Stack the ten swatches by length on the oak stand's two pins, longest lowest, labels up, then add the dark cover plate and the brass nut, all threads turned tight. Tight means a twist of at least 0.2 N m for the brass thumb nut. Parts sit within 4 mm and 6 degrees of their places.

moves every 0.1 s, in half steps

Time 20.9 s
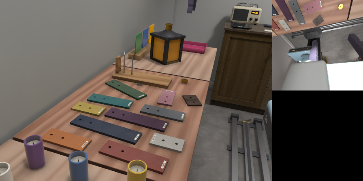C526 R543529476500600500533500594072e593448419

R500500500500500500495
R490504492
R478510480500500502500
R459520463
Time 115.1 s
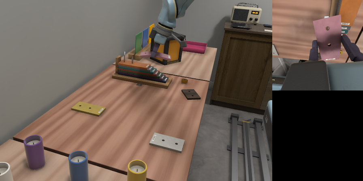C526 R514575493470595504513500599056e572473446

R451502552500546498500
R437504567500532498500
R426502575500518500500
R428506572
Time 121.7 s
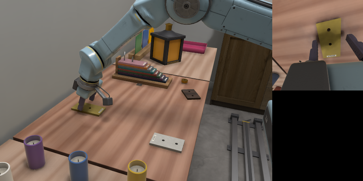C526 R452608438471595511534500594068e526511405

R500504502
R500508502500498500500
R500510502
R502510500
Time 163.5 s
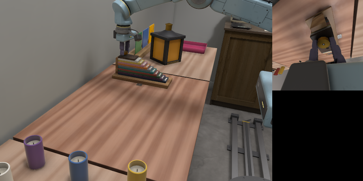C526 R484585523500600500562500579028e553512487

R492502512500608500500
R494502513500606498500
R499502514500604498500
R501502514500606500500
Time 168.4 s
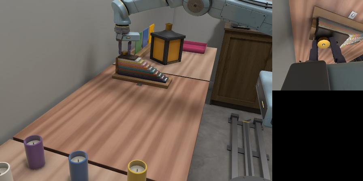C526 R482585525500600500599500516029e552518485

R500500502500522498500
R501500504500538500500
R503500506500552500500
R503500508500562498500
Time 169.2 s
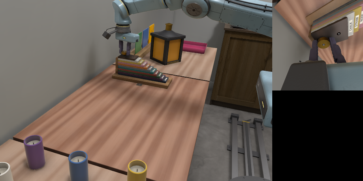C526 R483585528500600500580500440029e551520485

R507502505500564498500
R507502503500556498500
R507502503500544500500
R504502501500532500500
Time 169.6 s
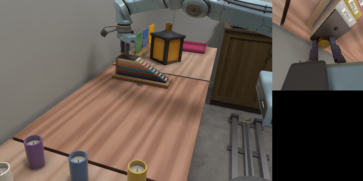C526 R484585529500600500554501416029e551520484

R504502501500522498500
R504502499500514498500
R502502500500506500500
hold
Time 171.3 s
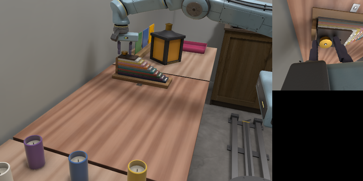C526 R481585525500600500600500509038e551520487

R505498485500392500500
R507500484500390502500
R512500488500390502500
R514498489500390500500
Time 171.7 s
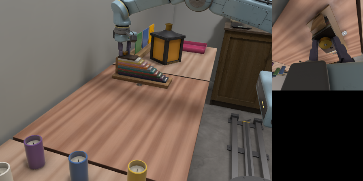C526 R482585522500600500569500573038e553514486

R515500491500390500500
R515500495500390502500e509472504
R518498499500390502500e512472510
R519500503500390500500
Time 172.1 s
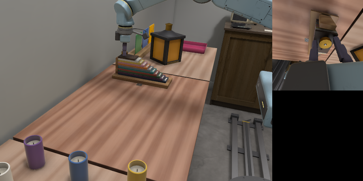C526 R486585521500600500482500598038e555507488

R516498507500392500500
R514500510500390502500
R512500512500392502500
R509498515500396502500
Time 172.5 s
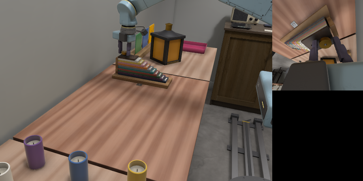C526 R489585523500600500416500555038e559504493

R503500514500414500500
R498500511500436500500
R497502505500462500500
R498500502
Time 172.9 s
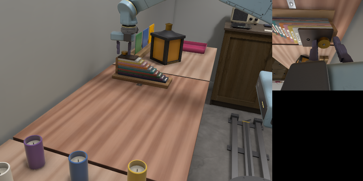C526 R490585525500600500400500510038e560506497

hold
hold
R500500500500500500483
hold
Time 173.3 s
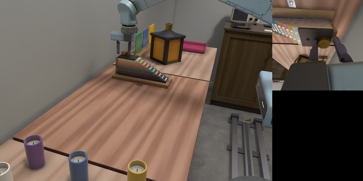C526 R489585525500600500400500507035e560506497

R498500500
hold
hold
hold
R500500500500504500500
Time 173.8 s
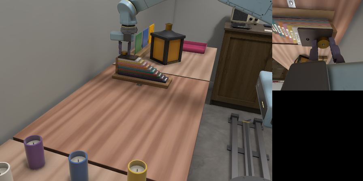C526 R489585525500600500400500507027e560506497

R500500498500522500490
R499500494500546500500
R497500492500572500500
R494500491500594500500
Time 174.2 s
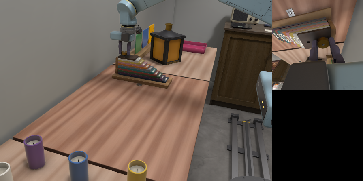C526 R489585524500600500408500539027e559506495

R492500491500604498500
R490500492500608498500
R489500494500610498500
R487500496500610498500
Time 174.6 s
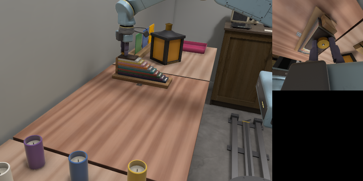C526 R487585522500600500463500593027e557507490

R487500498500612498500
R488502500500612498500
R489502504500610498500
R489502506500610498500
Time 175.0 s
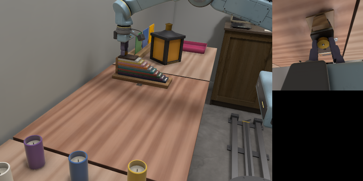C526 R484585523500600500535500594027e554512487

R491502508500612498500
R494502509500608498500
R496502511500606500500
R498502513500606500500
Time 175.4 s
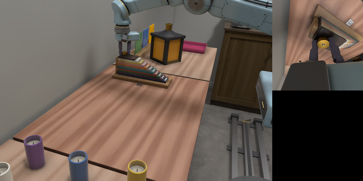C526 R482585525500600500596500528027e552517486

R500502512500606498500
R502502512500606498500
R504502511500608498500
R508502509500606500500
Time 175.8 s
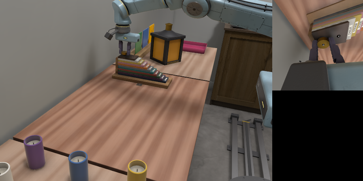C526 R483585528500600500587500450027e551520486

R510502508500608500500
R511502506500610498500e493504483
R511502504500602498500
R509502502500582498500
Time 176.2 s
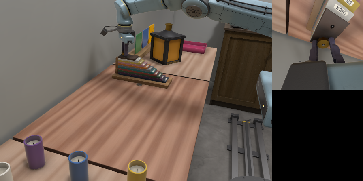C526 R485585529500600500533500406027e550520482

R506502501500558500500
R504502499500536500500
R502502500500520500500
hold
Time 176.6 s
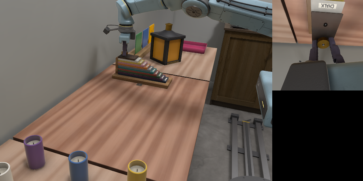C526 R486585529500600500494500400027e550519480

R500502500500502500500
hold
hold
R500502502500500500511
hold
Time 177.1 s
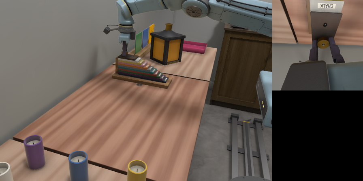C526 R486585529500600500493500400028e550519480

R499502506500496500500
R497500507500488500500
R495500505500470500500
R492500501500450500500
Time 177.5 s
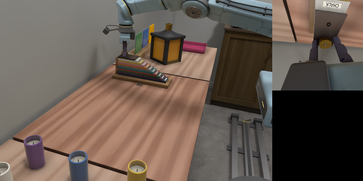C526 R486585530500600500504500400038e550520482

R489500498500422500500
R485500495500400500500
R484498491500390500500
R488500490500392502500
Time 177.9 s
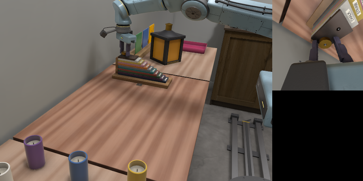C526 R483585529500600500559500419038e551523486

R490500488498394502500
R493498485498394500500
R497500482500394500500
R499500482500394502500
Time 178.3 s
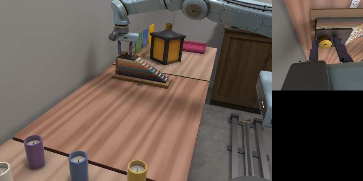C526 R481585526500600500600500497038e551521487

R501500484500394502500
R505500485500392500500
R510498486502392500500
R512500488500392502500
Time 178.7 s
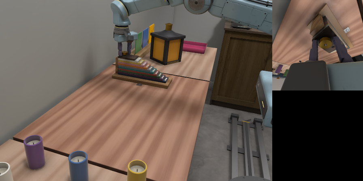C526 R482585523500600500578500562038e552516486

R515498491500390502500
R517500493500388500500
R517500495500386500500e511474506
R516500501500388502500
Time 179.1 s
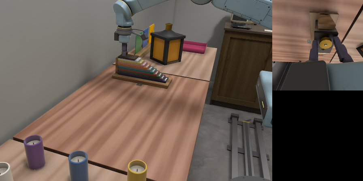C526 R485585521500600500506500600038e555509487

R517498505500390502500
R516498507500390502500
R514500510500392500500
R510500512500394500500
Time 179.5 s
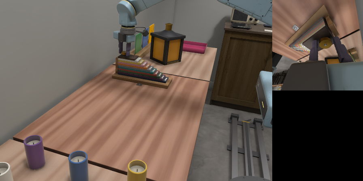C526 R489585522500600500424500565038e558505492

R507500515500402502500
R501500514500422502500
R496500509500446500500
R496500503500474500500
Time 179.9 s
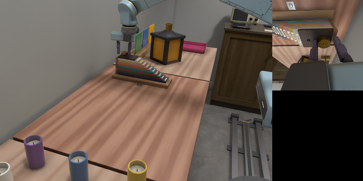C526 R489585525500600500400500510038e560506497

hold
hold
hold
R500500500500500500483
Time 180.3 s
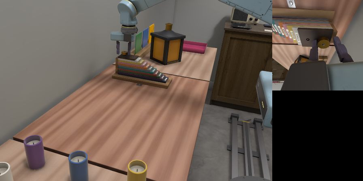C526 R489585525500600500400500507038e560506497

hold
R498500500
hold
hold
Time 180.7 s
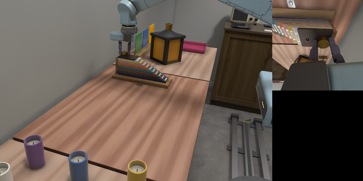C526 R489585525500600500400500507027e560506497

hold
R500500500500510500490
R499500496500530500500
R499500494500556498500
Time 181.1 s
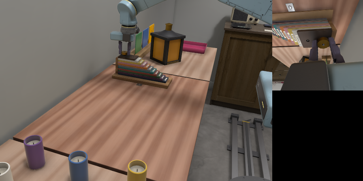C526 R489585525500600500401500517027e560506496

R496502491500582498500
R494502489500600498500
R490502492500608498500
R488502492500612498500
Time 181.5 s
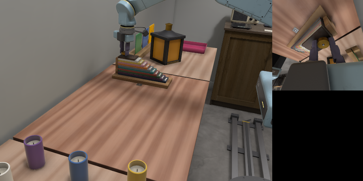C526 R488585523499600500437500577027e558506492

R489502494500610498500
R487502496500610498500
R488502500498612498500
R486502503498614498500
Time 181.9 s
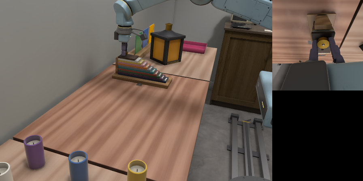C526 R485585522499600500515500599027e554510487

R489502506498612498500
R489502508500612498500
R492502510500608498500
R494502511500608498500
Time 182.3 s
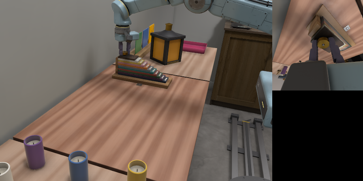C526 R483585524500600500589500546027e552516486

R496504511500606498500
R498504513500606500500
R502504512500606500500
R504504511500608498500
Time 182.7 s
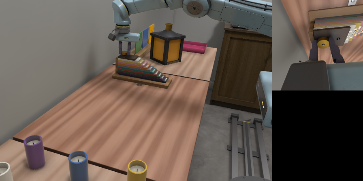C526 R483585527500600500595500468027e551519486

R506504511500608498500
R508504509500606498500
R509504506500610498500e495506483
R511504506500608498500
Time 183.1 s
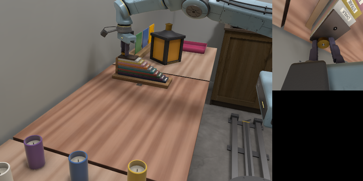C526 R485585529500600500543500410027e550520483

R511504502500590498500
R508504501500572500500
R504504501500546500500
R502504500500528500500
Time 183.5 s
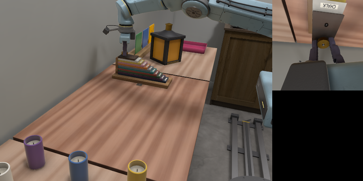C526 R486585529500600500497500400027e550520480

R502504500500514500500
R500504500
hold
hold
R500504500500500500511
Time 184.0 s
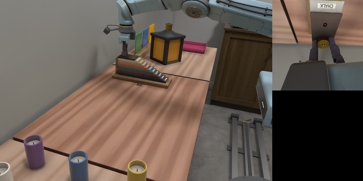C526 R486585529500600500492500400027e549520480

R500504502
hold
hold
R500500502500498500500
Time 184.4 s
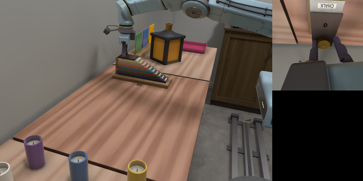C526 R486586529500600500492500400038e549520480

R499500506500494500500
R497500507500482500500
R495500505500464500500
R492498499500442500500
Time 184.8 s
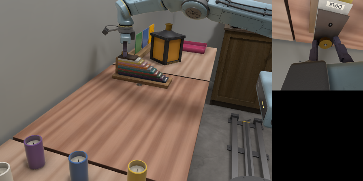C526 R485586530500600500512500401038e550521482

R487500496500414500500
R484500493498396500500
R486500490498390500500
R488498488500390502500
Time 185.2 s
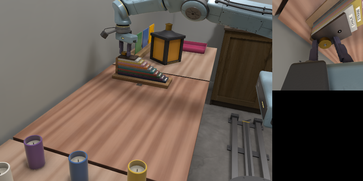C526 R482586528500600500578500437038e551523486

R489500486500392502500
R493500485500394500500
R497500484500394500500
R499498484500392502500
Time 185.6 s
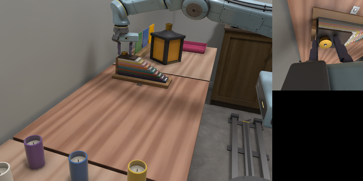C526 R481586526500600500600500503038e551522486

R503500483500394502500
R507500484500392500500
R512500486500394500500
R512500488500392502500
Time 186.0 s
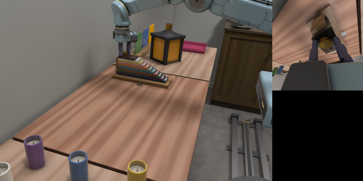C526 R483586522500600500559500581038e552515486

R515498491500392502500e506468499
R517498495500390500500
R518500497500388500500
R517500503500388502500
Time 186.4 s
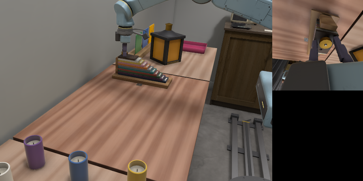C526 R486586521500600500489500599038e555509487

R515500505500390502500
R516498507500394502500
R512500512500394502500
R511498514500394500500
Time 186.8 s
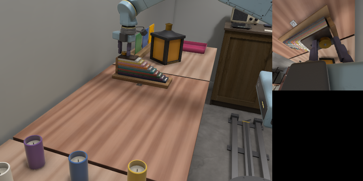C526 R489585523500600500414500551038e559505492

R505500513500408500500
R498500511500428502500
R497500507500454500500
R498500502500482500500
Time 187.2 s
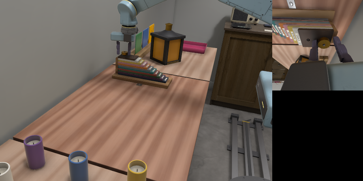C526 R489585525500600500400500507038e560506496

hold
hold
R500500500500500500483
hold
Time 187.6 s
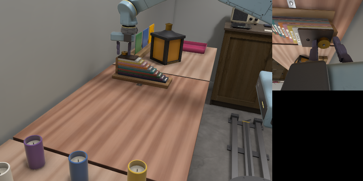C526 R489586525500600500400500507037e560506497

R498500500
hold
hold
hold
hold
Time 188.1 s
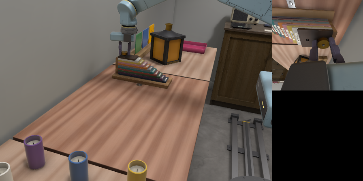C526 R489586525500600500400500507027e560506497

R500500500500516500490
R499500496500538500500
R497500494500564500500
R494500491500590498500
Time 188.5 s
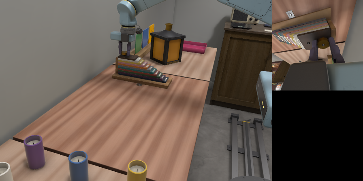C526 R489586524500600500409500542027e559506495

R492500491500604498500
R490500492500608498500
R489500494500612498500
R489500496500612498500
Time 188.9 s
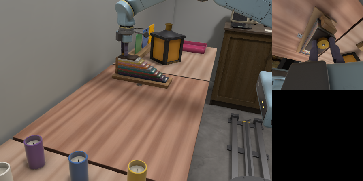C526 R486585522499600500469500595027e556507490

R487502498500612498500
R488502500500612498500
R489502504498612498500
R491502506498612498500
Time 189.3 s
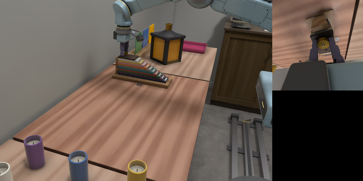C526 R484585523499600500551500586027e553512486

R491502508498610498500
R494502509498608498500
R496502511498608498500
R498502511500606498500
